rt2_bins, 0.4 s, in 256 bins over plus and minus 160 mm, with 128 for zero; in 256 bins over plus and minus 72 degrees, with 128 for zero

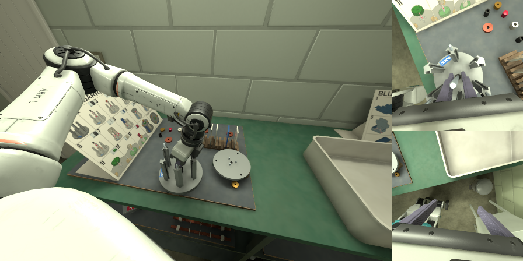R 384 -348 289, 0 0 -100, 0 -100 0, 128. L 380 269 67, -3 31 -95, 100 8 0, 25. Head 32 38. Camera 144 46 488, 67 42 -62, 53 -85 0

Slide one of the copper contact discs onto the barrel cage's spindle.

0 128 128 128 128 128 128 0 128 128 187 128 128 128 206 128 128
